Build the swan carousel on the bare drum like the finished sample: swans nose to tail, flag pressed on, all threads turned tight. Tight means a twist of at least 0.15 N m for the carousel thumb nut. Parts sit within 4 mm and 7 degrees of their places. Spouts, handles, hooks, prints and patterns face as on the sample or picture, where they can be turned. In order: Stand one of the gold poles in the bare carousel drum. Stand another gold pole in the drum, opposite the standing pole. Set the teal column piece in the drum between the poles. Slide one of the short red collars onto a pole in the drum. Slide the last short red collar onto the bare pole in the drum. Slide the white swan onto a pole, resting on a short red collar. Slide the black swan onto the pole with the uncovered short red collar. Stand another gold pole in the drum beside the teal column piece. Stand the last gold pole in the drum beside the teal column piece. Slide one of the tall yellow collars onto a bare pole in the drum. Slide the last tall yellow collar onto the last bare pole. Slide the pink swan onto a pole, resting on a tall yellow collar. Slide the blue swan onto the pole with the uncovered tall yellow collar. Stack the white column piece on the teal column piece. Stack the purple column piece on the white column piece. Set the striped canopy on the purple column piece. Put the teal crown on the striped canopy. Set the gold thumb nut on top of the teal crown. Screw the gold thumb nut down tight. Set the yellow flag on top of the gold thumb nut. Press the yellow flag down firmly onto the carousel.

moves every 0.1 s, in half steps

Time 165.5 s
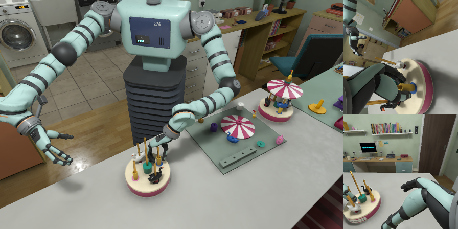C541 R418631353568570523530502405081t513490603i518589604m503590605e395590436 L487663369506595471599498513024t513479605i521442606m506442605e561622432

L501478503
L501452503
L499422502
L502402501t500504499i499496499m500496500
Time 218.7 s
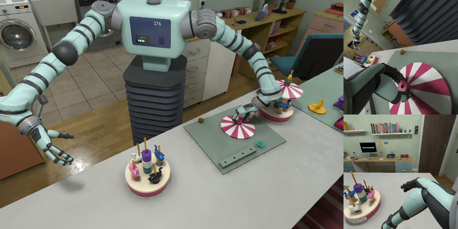C541 R418631354568570523530502405081t513490603i518589604m503590605e395590436 L583670430500600500599500514022t513478604i520444605m505443605e602612501

L499484502m500504499
L496468502i500505499m500505498
L489440498500502500500t500492498m500506498e514474497
L480416491
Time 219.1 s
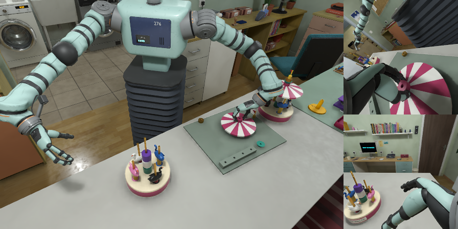C541 R418631354568570523530502405081t513490603i518589604m503590605e395590436 L582663430500600500599500513020t513477604i520444605m506443605e603608502

L461410479
L446414469500502500500
L439418461
L438422460
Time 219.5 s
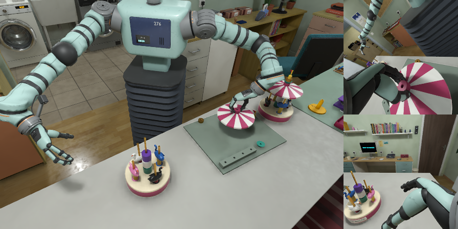C541 R418631354568570522530502405081t513490603i518589604m503590605e395590436 L572644423501600500599499512020t513477604i520444605m506443605e608598494

L436422462499502502500
L436422462
L436422462499502502500
L436422462
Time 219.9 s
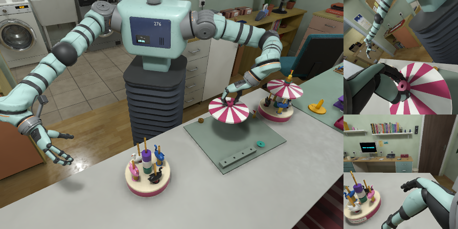C541 R418631354567570522530502405081t513490603i518589604m503590605e395590436 L558628414501600500599499510020t513477604i520444605m506443605e610588480

L435422461499502502500
L433426460e484452424
L428438454499502502500e474474413
L423452450499504502500e468500408
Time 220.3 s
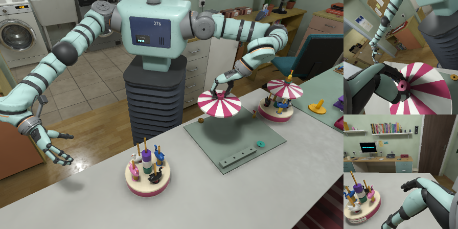C541 R418631354568570522530502405081t513490603i518589604m503590605e395590436 L543613404501600500600499509020t513477604i520444605m506443605e607578463

L416472446e456528400
L411488442499502502500
L407496445499504502500
L405498443
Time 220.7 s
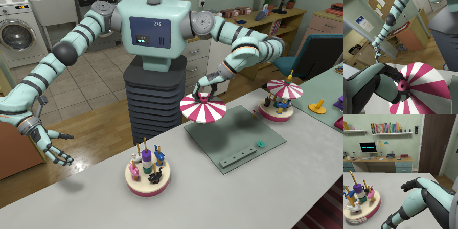C541 R418631353567570522530502405081t513490603i518589604m503590605e395590436 L525610392500600501600500507020t513477604i520444605m506443605e596584442

L405498443499502502500
L407496445497504501500
L407496445
L407498445497502501500t502491498
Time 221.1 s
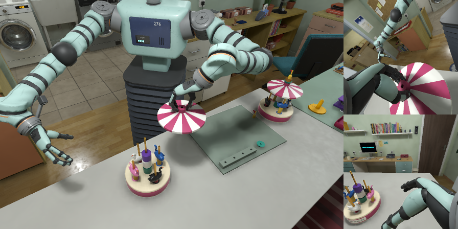C541 R418631353567570522530502405081t513490603i518589604m503590605e395590436 L505610378500600501600500504020t513477604i520444605m506443605e578587425

L408498443499502502500
L410498444497504501500
L412498448
L419502452497502501500
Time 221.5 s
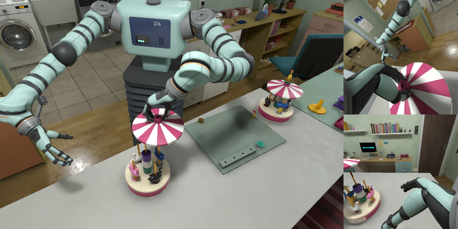C541 R418631353568570523530502405081t513490603i518589604m503590605e395590436 L486609366500600501600500502020t514477604i520444605m506444605e557587414

L442510468
L468518483498502499500
L487514494
hold
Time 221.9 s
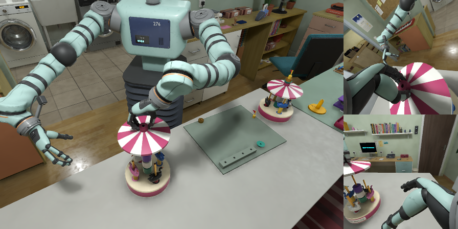C541 R418631353568570523530502405081t513490603i518589604m503590605e395590436 L477613360501600501600499501020t514477604i520444605m506444605e547586411

Lt500494499i499503500m499504499
L501496503499500502500
L498498503
L499502504497496501500m500503499
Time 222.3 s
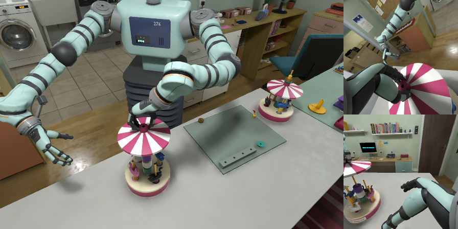C541 R418631353568570523530502405081t513490603i518589604m503590605e395590436 L477613360500600500600500501021t514478604i520444605m505444605e547587411

L501508503496494502500
L503510502
L503514502
L501518503
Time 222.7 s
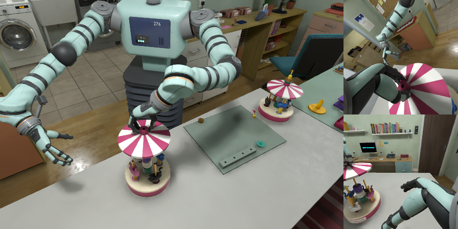C541 R418631353568570523530502405081t513490603i518589604m503590605e395590436 L478616360499600499600501504021t513478604i520444605m505444605e548589412

L499524502
L501540503
L501552503
L501552503
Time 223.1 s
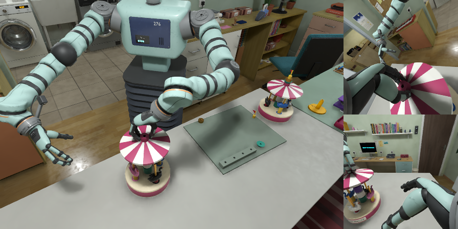C541 R418631353568570523530502405081t513490603i518589604m503590605e395590436 L477625360499600499600501504021t514478604i520444605m505444605e548594413

L501546503
L501534503
L501522503t499495499i500502499
L501512503t500498500i500501500m500501500
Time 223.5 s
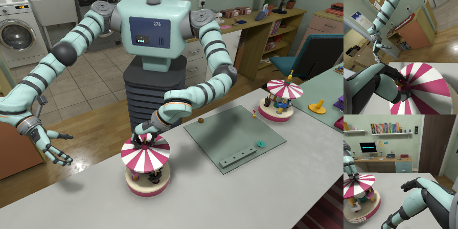C541 R418631353568570523530502405081t513490603i518589604m503590605e395590436 L478634360499600499600501504021t514478604i520444605m505444605e548599414

Lt500501500i500499500m500499500
Lt500501500i500498500m500498500
Lt500502500i500498500m500498500
Lt500503500i500497500m500497500
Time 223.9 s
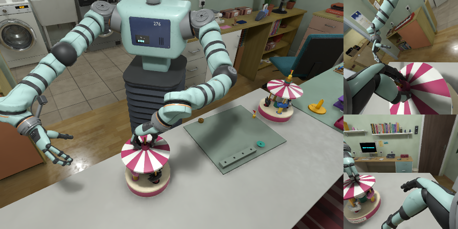C541 R418631353568570523530502405081t513490603i518589604m503590605e395590436 L478634360499600499600501504025t513480605i520442605m505442605e548599415

Lt500503500i500497500m500497500
Li500497500
L501492503
L501480503m500499500
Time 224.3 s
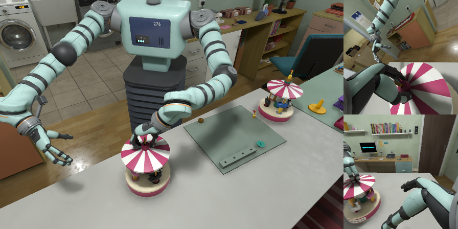C541 R418631353568570523530502405081t513490603i518589604m503590605e395590436 L478633360499600499600501504030t513482604i520439605m505439605e548599415

L501462503i500499500
L501436503
L510426507t500504500i500496500m500497500
L533446515t500507500i500494500m500494500
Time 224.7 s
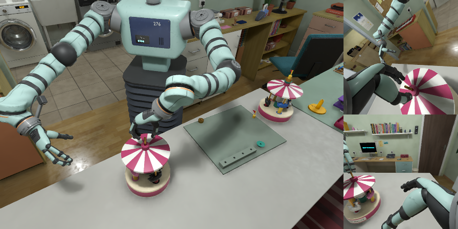C541 R418631353568570523530502405081t513490603i518589604m503590605e395590436 L479621361499600498600501504034t513484604i520437605m505437605e549593413

L559470523500502500500
L585486528502504501500
L600496534503504499500
L604498536501504498500
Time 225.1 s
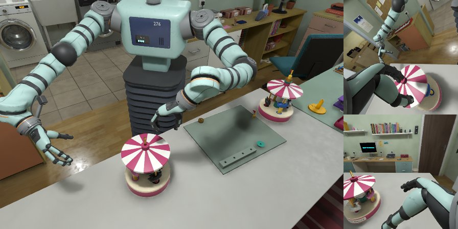C541 R418631353568570523530502405081t513490603i518589604m503590605e395590436 L498619367499600499600501502043t513489604i520433605m505433605e565593418

L604498536501506498500
L604498536503506499500
L604500536
L604500536501504498500
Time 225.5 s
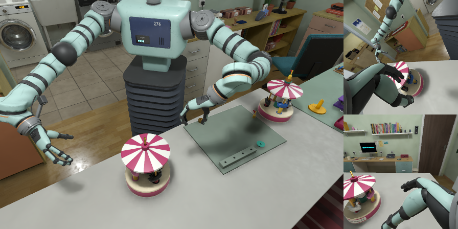C541 R418631353568570523530502405081t513490603i518589604m503590605e395590436 L521619375499600499600501499043t513489604i520433605m505433605e582592429

L605498537501506498500
L605498537503506499500
L604498536
L604498536501504498500
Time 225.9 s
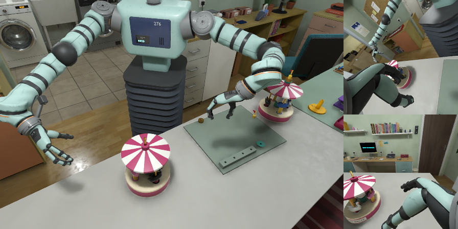C541 R418631353568570523530502405081t513490603i518589604m503590605e395590436 L544619382499600499600501495043t513489604i520433605m505433605e595587442

L604502536501506498500
L602512535e530490549
L597526534500504500500e525498546
L588548530500504500500
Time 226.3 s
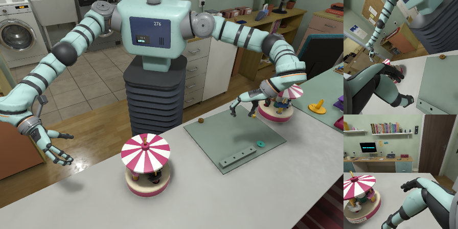C541 R418631354567570523530502405081t513490603i518589604m503590605e395590436 L566623389499600499600501492043t513489604i520433605m505433605e603584455

L580566528501504498500
L576574527
L573574528501504498500
L573574528
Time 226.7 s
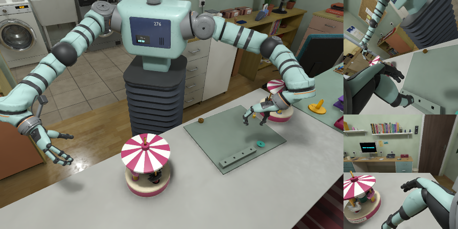C541 R418631353568570523530502405081t513490603i518589604m503590605e394590436 L582640395499600500599501489043t513489604i520433605m505433605e605589461

L571574526499502497500
L569576527499504497500
L567578526
L556584521
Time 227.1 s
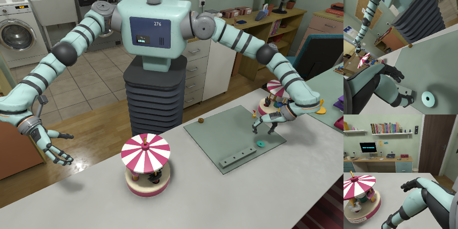C541 R418631354568570522530502405081t513490603i518589604m503590605e394590436 L598657400499600500599501487044t513489604i520433605m505433605e604597463

L539584517499502497500
L518568510
L502544504
L499518502
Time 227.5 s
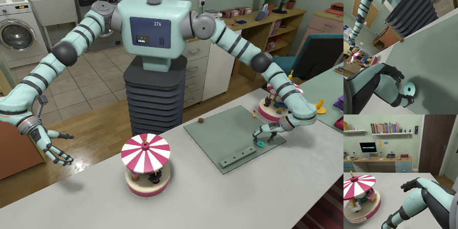C541 R418631353567570523530502405081t513490603i518589604m503590605e394590436 L602671402499600500599501486044t513489604i520433605m505433605e599606460

L499502502501500498500
hold
hold
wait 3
L496494502
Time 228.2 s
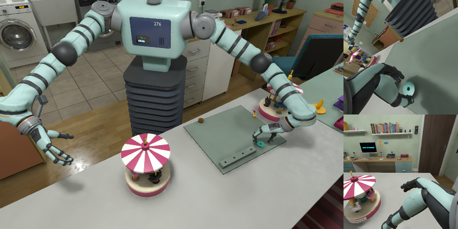C541 R418631354568570523530502405081t513490603i518589604m503590605e394590436 L602671401500600500599500486044t513489604i520433605m505433605e599606459

hold
hold
L496506502
L496514502t500496500i500503500m500503500
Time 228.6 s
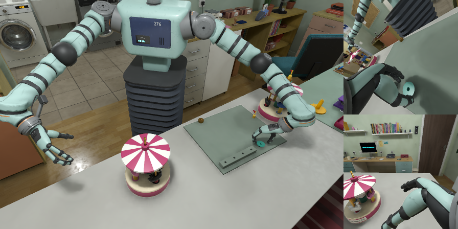C541 R418631354568570523530502405081t513490603i518589604m503590605e394590436 L601672401500600500599500486043t513489604i520433605m505433605e599606459

L496518502t500494500i500505500m500505500
L499518502i500505500m500505500
L499512502t500495500i500505500m500505500
Lt500496500i500505500m500505500
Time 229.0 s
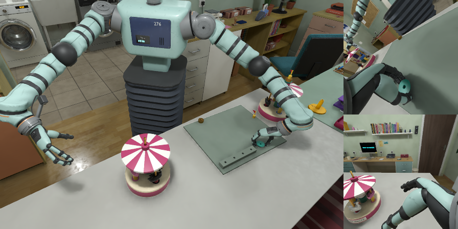C541 R418631353568570523530502405081t513490603i518589604m503590605e395590436 L601676401500600500599500486032t513484605i520439605m505439605e597609457

Lt500496500i500505500m500505500
L498498503t500499500i500505500m500505500
Lt500498500i500501500m500501500
Lt500494499i500502499m500502499
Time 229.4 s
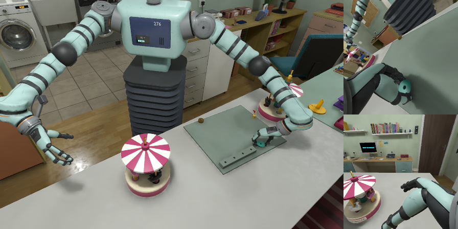C541 R418631354568570522530502405081t513490603i518589604m503590605e395590436 L601676401500600500599500486029t513484605i520442606m505442606e597609458

L501496503t500490498i499503499m500502499
L499486502
L496468502t501491498i499504499m500504499
L487438498
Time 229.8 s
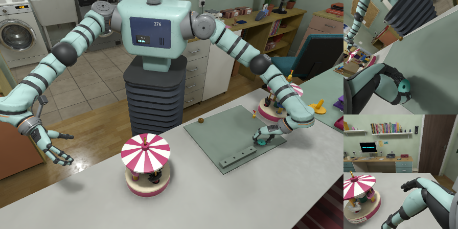C541 R418631353567570523530502405081t513490603i518589604m503590605e395590436 L601672401500600500599500486027t513481604i520442605m505441605e598607459

L475416495
L453410490
L438414485
L431418480
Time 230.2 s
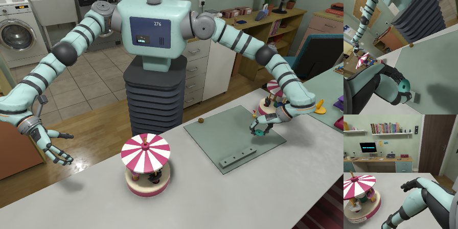C541 R418631354568570523530502405081t513490603i518589604m503590605e394590436 L590653398501600500599499486027t513481604i520442605m505442605e603598462

L428420478
L427422480
L427422480
L427420480
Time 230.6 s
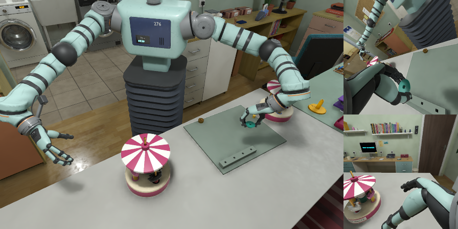C541 R418631353567570523530502405081t513490603i518589604m503590605e395590436 L575637392501600500599499486027t513481604i520442605m505442605e604591459

L427420480
L425424479
L421432478
L411450474
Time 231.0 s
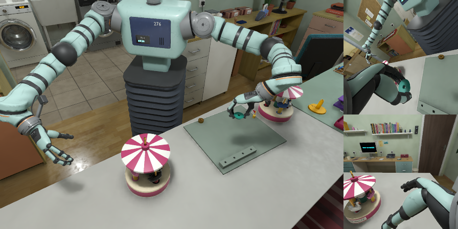C541 R418631354567570523530502405081t513490603i518589604m503590605e394590436 L558622387501600500599499486027t513481604i520442605m505442605e601586451

L405468472
L401482472
L399492471
L398496470
